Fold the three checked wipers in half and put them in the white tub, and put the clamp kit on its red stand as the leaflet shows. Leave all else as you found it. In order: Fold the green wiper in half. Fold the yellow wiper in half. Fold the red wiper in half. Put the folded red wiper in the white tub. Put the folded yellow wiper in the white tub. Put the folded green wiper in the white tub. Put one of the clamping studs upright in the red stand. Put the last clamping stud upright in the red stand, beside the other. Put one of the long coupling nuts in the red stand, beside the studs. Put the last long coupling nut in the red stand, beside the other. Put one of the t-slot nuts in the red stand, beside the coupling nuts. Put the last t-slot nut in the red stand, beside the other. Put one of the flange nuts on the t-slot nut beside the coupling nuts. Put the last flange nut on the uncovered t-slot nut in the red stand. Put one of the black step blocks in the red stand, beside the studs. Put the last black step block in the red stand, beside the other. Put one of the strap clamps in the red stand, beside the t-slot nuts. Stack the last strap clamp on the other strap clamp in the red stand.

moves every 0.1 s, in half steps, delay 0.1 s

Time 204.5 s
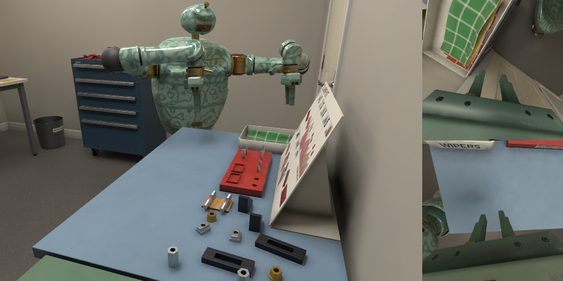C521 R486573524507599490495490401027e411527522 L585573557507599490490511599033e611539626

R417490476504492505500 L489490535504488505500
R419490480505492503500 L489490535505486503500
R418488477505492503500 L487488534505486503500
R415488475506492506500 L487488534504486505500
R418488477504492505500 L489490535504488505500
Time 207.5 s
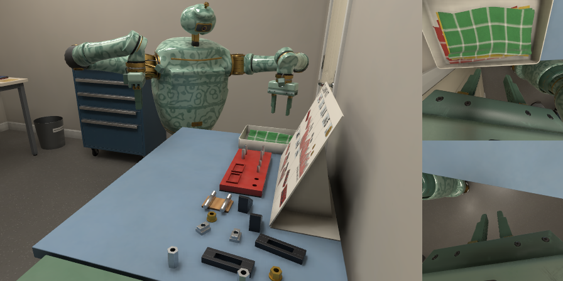C521 R436567509500600500511500401021e372527541 L573582543500600500414500551055e605534609

L491528448499470502500
L493532454499478502500
L495538457498484499500
L494542466498486499500
L496540475497488501500
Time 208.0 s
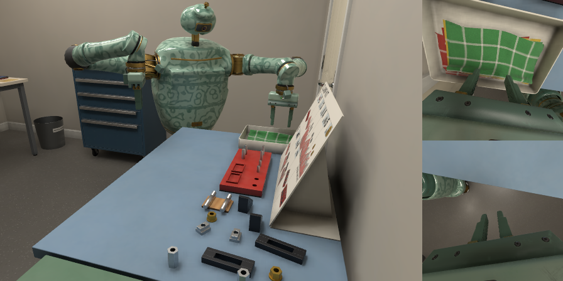C521 R436567509500600500511500401021e372527541 L571591530500600501405500532055e598538598

L499536483
L499530490
L499526497
L500522504
L503516511
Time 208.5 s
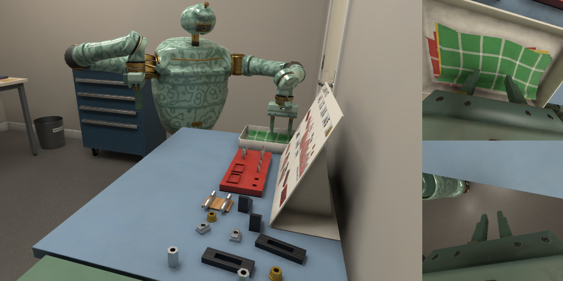C521 R436567509500600500511500401021e372527541 L571600527500600500404500528055e596543595

L504510514
L504506516
L505502519
L505502519
L505502519
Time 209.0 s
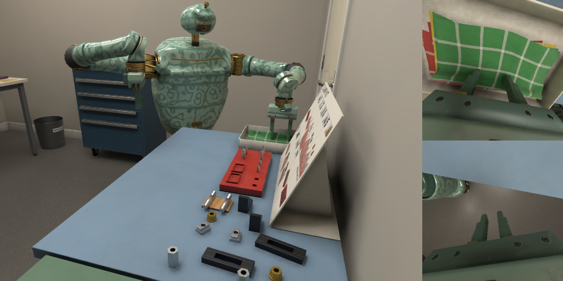C521 R436567509500600500511500401021e372527541 L572602531500600500404500528055e598545598

L504504516
L505504515
L504504514
L502502513
L503504511
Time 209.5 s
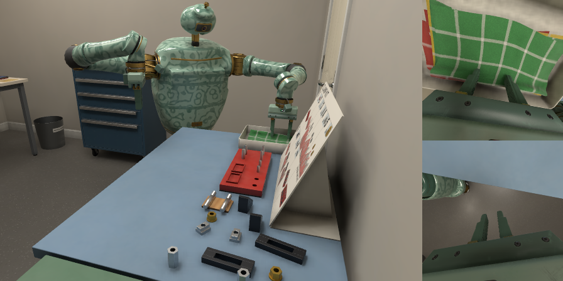C521 R436567509500600500511500401021e372527541 L573603534500600500404500528055e601545602

L503504511
L502502508
hold
hold
hold
L499482502
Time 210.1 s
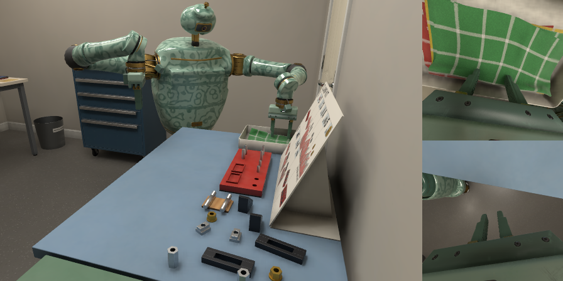C521 R436567509500600500511500401021e372527541 L574604536500600500404500528055e602546603

L497466501
L497460501
L499462502
L500462504501500498500
L498460511501502498500
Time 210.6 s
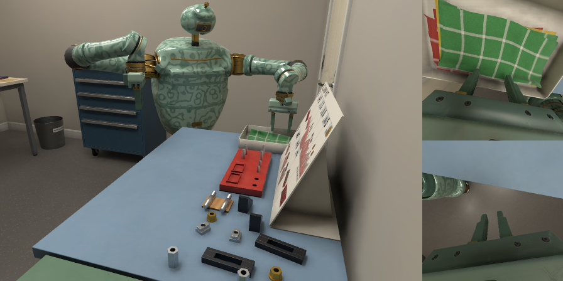C521 R436567509500600500511500401021e372527541 L573597536500600500404500528055e602542603

L496460519500512500500
L496460526500524500500
L495460532500530500500
L496460535502530501500
L496460537503528499500
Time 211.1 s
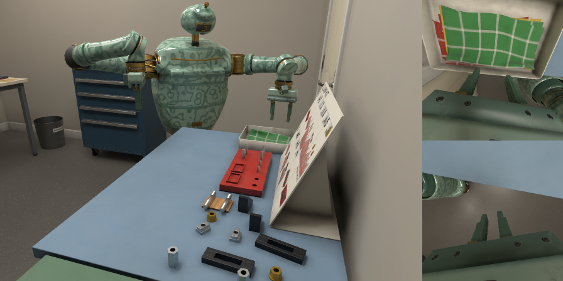C521 R436567509500600500511500401021e372527541 L572586541500600499409501542055e604536607

L495460536501528498500
L494460538500530500500
L496462535502528501500
L498476522502518501500
hold
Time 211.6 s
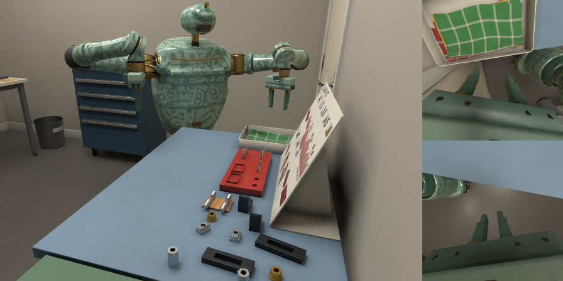C521 R436567509500600500511500401021e372527541 L571576551500600500423500564055e606532613

L499500502
hold
hold
B500497503
B500490508
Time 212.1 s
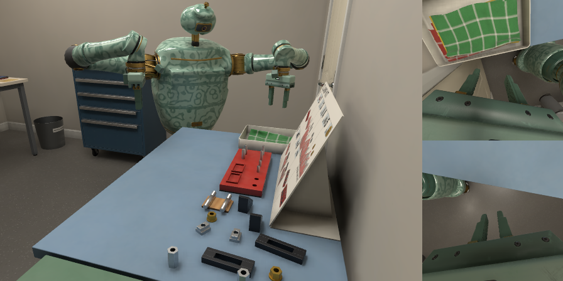C521 R436567509500600500512500401021e372527541 L571575552500600500425500566055e607531614

B500483514
B500476521
B500469527
B501462533
B501456538
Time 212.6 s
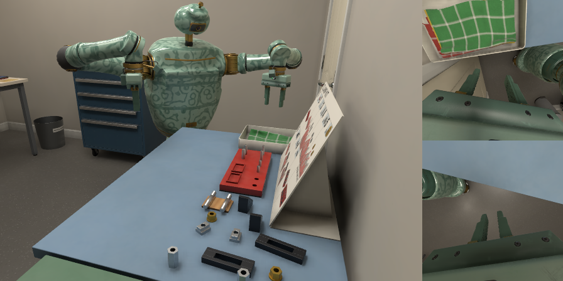C521 R435567502500600500519500402021e369527531 L567575555500600500420500560055e599531619

B501451542
B502447545
B502443549
B502440553
B503436555
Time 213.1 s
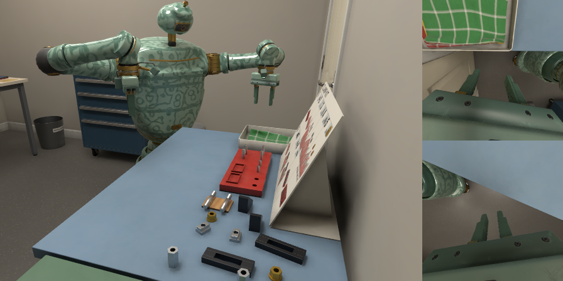C521 R435567486500600500535500406021e365527505 L556575560500600500411500546055e578531628

B503434556
B503434557
B503435557
R501498502500498500500 B503434557
B502438553
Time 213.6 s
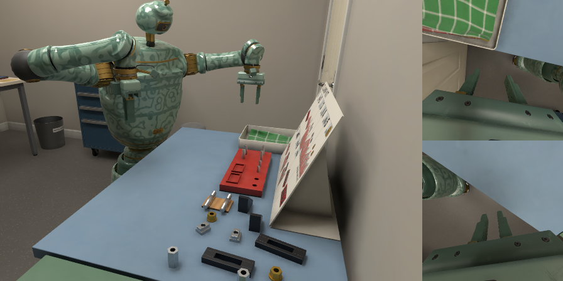C521 R439567467500600500554500416021e367527470 L542575564500600500404500526055e549531635

B502440552
B502442550
B502446546
B501452541
B501458537
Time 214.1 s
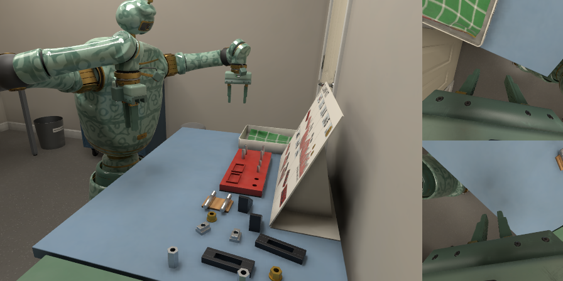C521 R445567450500600500569500428021e374527440 L528575565500600500400500508055e522531636

B501463532
B500469526
B500477520
B500483515
B500491508
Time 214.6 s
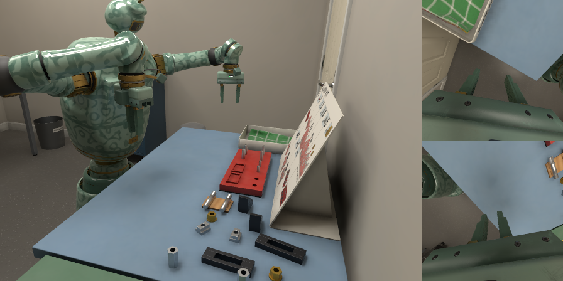C521 R450567442500600500576500435021e381527423 L521575565500600500400500498055e506531635

B501495504
R499498502 B503493506
B506486513
B510478521
B514472528
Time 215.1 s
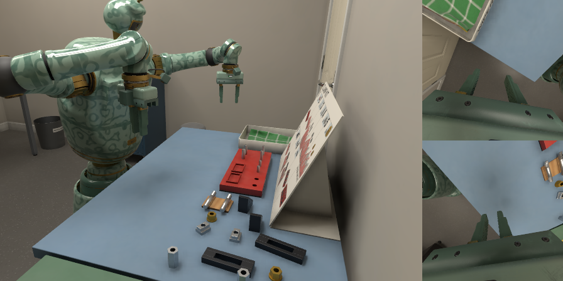C521 R453567439500600500578500438021e384527418 L520575564500600500400500494055e502531634

B517465535
B520460540
B522456544
B523453546
B524452547
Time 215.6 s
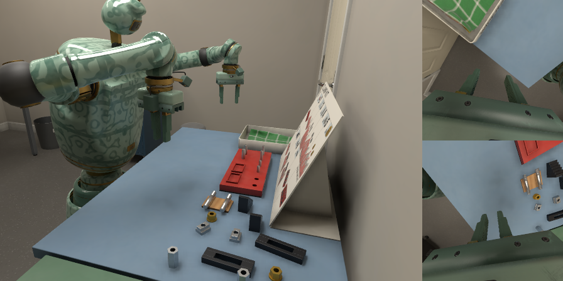C521 R472567428500600500586500450021e405527398 L520575561500600500402500481055e494531628

B524453546
B523455545
B521458542
B518462537
B515468531
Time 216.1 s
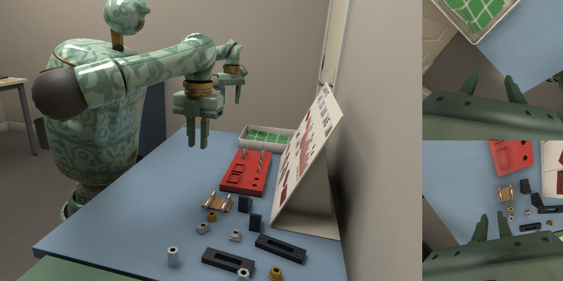C521 R495567418500600500593500464021e435527378 L521575558500600500406500465055e483531619

B512474524
B508482517
B505490510
hold
hold
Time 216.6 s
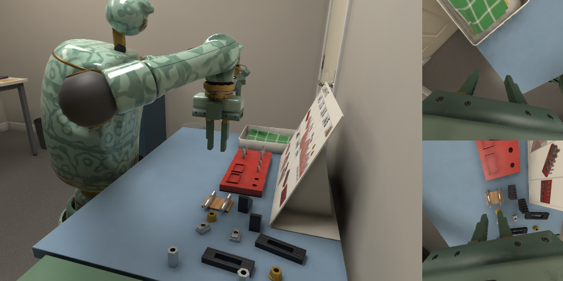C521 R505567415500600500596500471021e450527370 L522575556500600500409500458055e479531614

hold
hold
hold
hold
E492502
E468506
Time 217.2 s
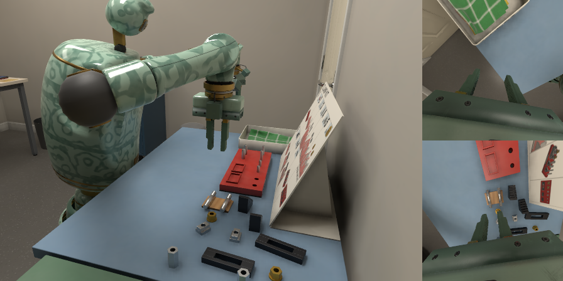C521 R505567415500600500596500471021e450527370 L522575556500600500409500458055e479531614

E434511
E404515
E388518
E392517
E416514
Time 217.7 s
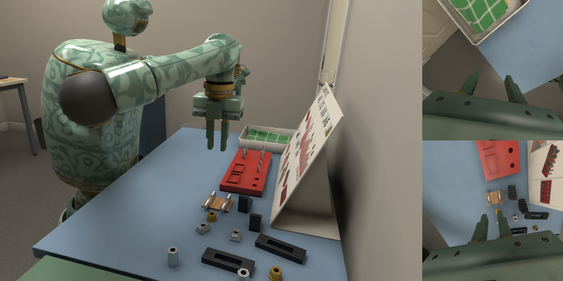C521 R505567415500600500596500471021e450527370 L522575556500600500409500458055e479531614

hold
hold
hold
hold
hold
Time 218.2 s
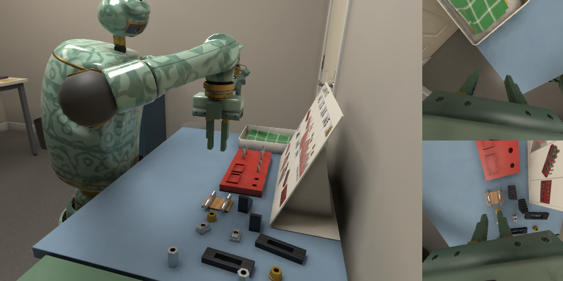C521 R505567415500600500596500471021e450527370 L522575556500600500409500458055e479531614

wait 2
R496516498511500496500
R493532495523502492500
R490538494529502490500
R491538496531502489500
R493536495529502490500
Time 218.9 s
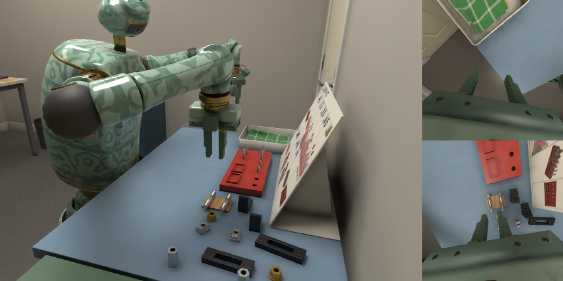C521 R504573414504599513595500470021e443533366 L522575556500600500409500458055e479531614

R492536493529502490500
R492536493529502490500
R490536494529502490500
R492534493529502490500
R492534493531502489503
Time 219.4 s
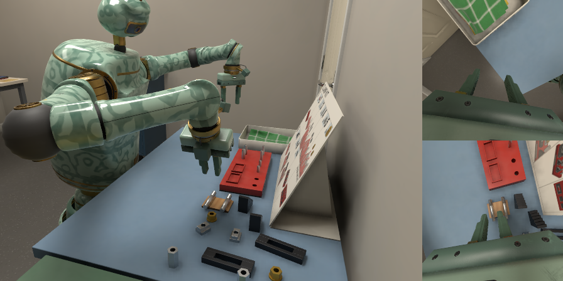C521 R502583413513591539595500469021e428540362 L522575556500600500409500458055e479531614

R492534493529502490500
R492536493529502490500
R493534492529502490500
R492530491526502490500
R494518494517502493500
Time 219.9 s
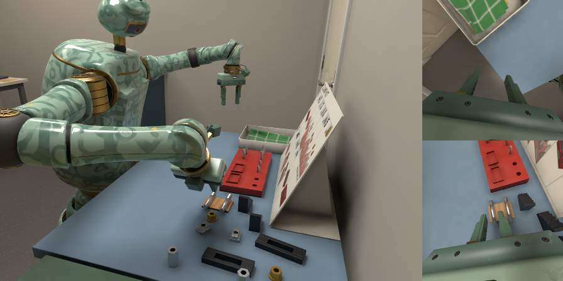C521 R500593411521576562595500468024e418542362 L522575556500600500409500458055e479531614

hold
R500500500
hold
hold
hold
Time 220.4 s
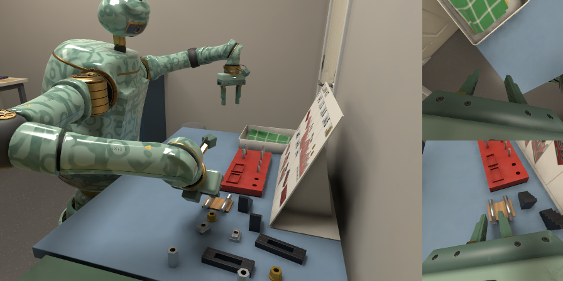C521 R500595410523571567594500467024e416543362 L522575556500600500409500458055e479531614

R498506501
R498514501
R498520501
R498520501
R498518501
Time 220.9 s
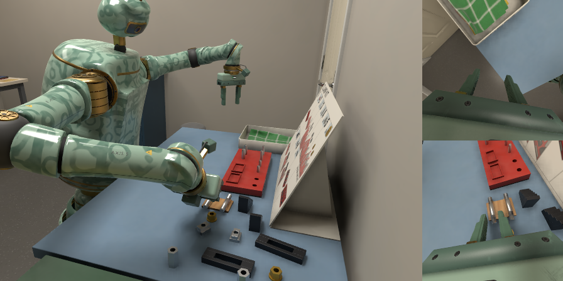C521 R500599410523571567595500467024e416543362 L522575556500600500409500458055e479531614

R497516499
R497510499
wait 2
R500500500
R500502500
R500506500
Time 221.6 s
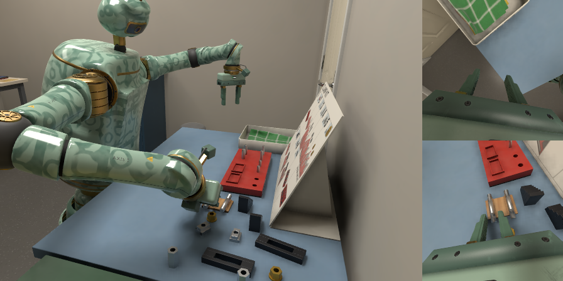C521 R499602410523571567595500467024e417543362 L522575556500600500409500458055e479531614

R498506501
R498506501
R500506500
R500506500
hold
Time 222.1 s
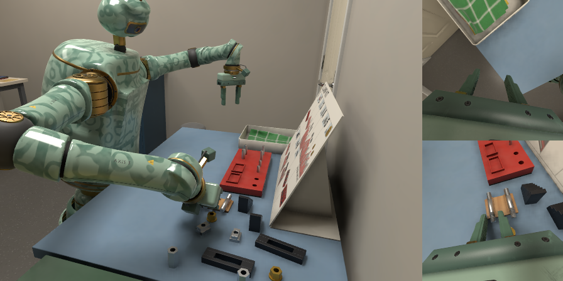C521 R499604411523571567595500467024e418543362 L522575556500600500409500458055e479531614

hold
hold
R499500498498500501476
hold
hold
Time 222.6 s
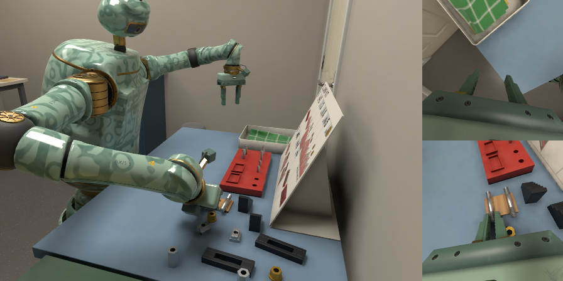C521 R499604410523571567595500467011e418543362 L522575556500600500409500458055e479531614

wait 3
R498490501
R498480501
R498474501
R500474500
R501472502
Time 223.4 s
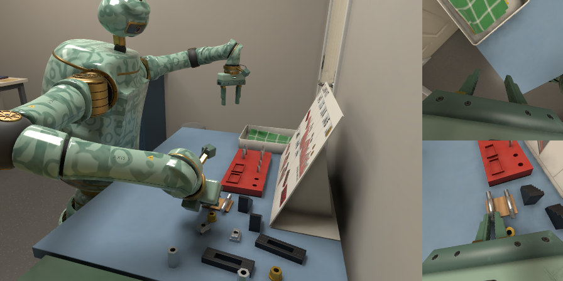C521 R499601410523571566595500467010e417543362 L522575556500600500409500458055e479531614

R501468502
R502460503493494495500
R505452504485486490500
R507448508481482490500
R509452511481482490500
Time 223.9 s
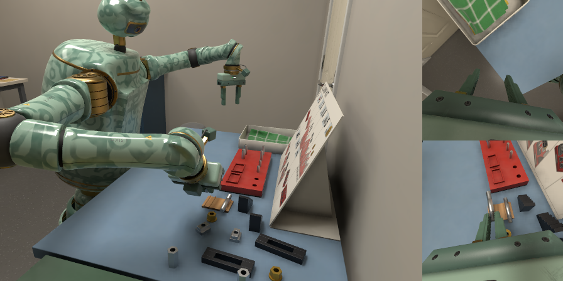C521 R500591411523574563596495472010e416542362 L522575556500600500409500458055e479531614

R511460512478482490500
R513472515477482488500
R514482517477482488500
R516486516479482487500
R516488516479482487500
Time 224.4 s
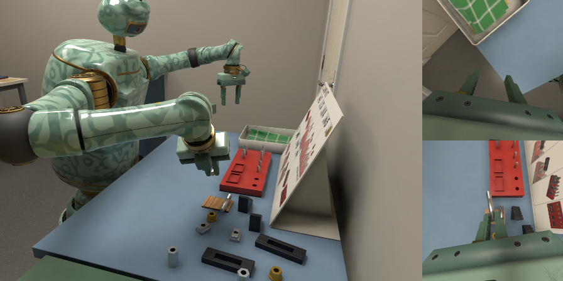C521 R503582414521584551598481490010e423541362 L522575556500600500409500458055e479531614

R514490517477482488500
R514488517477482488500
R516488516478482490500
R516488516478482490500e538484506
R516488516477482488500
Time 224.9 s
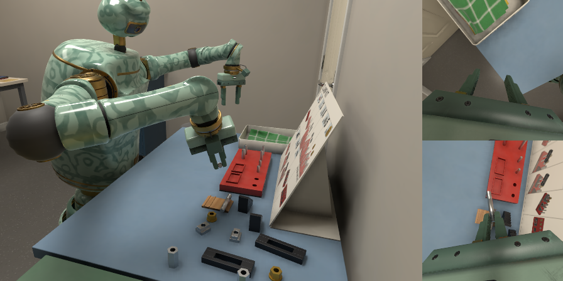C521 R508579419523590536595471512010e432540363 L522575556500600500409500458055e479531614

R516488516477480488500
R516490516480480489500
R517488518479482487500
R517486518477482488500
R517486518477482488500
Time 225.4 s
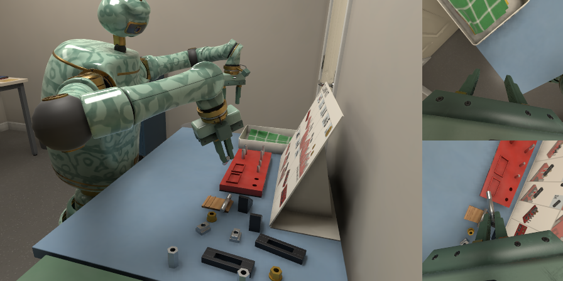C521 R513577423529593521587465535010e441536365 L522575556500600500409500458055e479531614

R518488515477482488500
R518488515477482488500
R516490516477482488500
R517494518479482487500
R519498517477480488500
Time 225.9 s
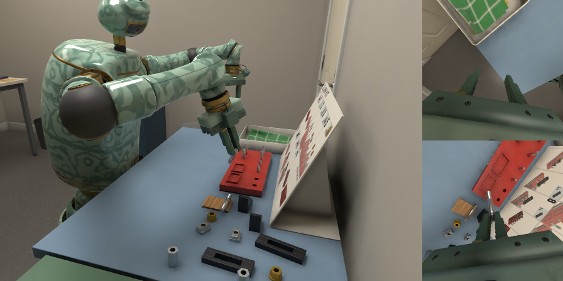C521 R518574427536593506576466556010e450532369 L522575556500600500409500458055e479531614

R518502515477482488500
R518504515477482488500
R518504515477480488500
R519504517477480488500
R519504517477482488500
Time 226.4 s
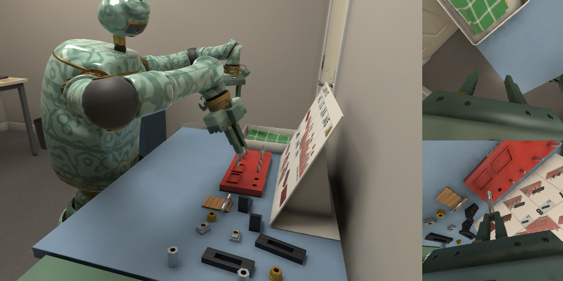C521 R523574432547588494560473575010e458529373 L522575556500600500409500458055e479531614

R519504517477482488500
R519502517477480488500
R519502517477480488500
R519502517479482487500
R519504517479482487500
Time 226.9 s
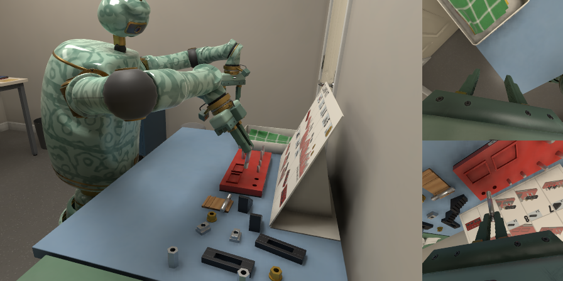C521 R529576437558580485543485589010e465527379 L522575556500600500409500458055e479531614

R519504517477480488500
R516502516478482490500e521482525
R510500510487490494500e512488514
R502498503e503494505
hold
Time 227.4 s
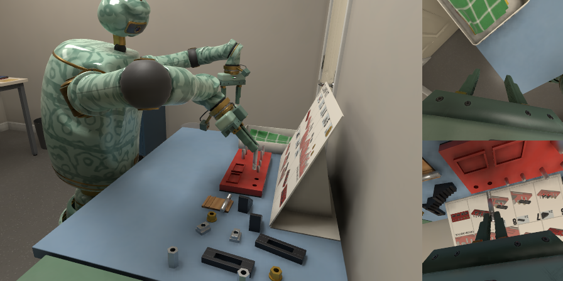C521 R533577441568571481529499596010e471524384 L522575556500600500409500458055e479531614

hold
hold
hold
hold
hold
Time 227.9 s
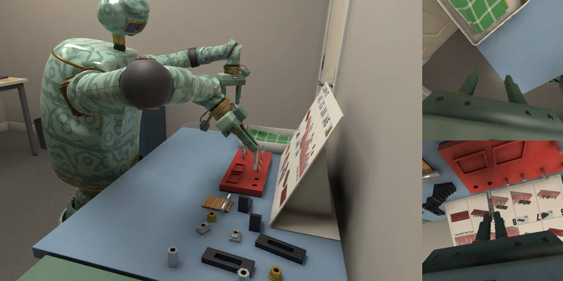C521 R534577441568571481529499596010e471523384 L522575556500600500409500458055e479531614

R502504503499500498500
R505512504
R505516504497498499500
R505516504
R505516504499500498500
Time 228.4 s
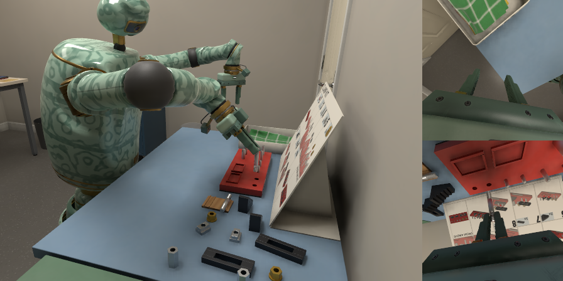C521 R535579441569570480528499596010e472524385 L522575556500600500409500458055e479531614

R505514504
R504510502
R501510502
R498510501
R497508499
